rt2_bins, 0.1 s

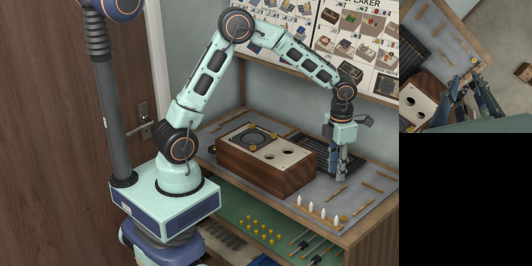R 426 -273 178, 0 0 -100, -45 -89 0, 37. Base. Camera -675 -999 1090, 54 67 -51, 75 -65 -7

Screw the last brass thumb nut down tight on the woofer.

0 126 118 112 127 127 134 186 128 128 128
